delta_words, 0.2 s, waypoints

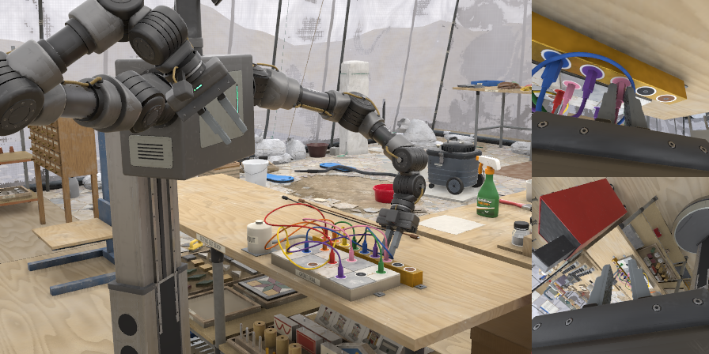R -61 153 1096, 54 80 26, -81 58 -8, 24. L 337 595 1708, -37 82 -43, 75 -1 -66, 13. Base. Camera 659, 0 21 98, 100 2 0

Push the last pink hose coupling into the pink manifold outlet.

R right 3 tipaway 0 L left 1 down 17 away 1 tipaway 1 close 13 B500500500
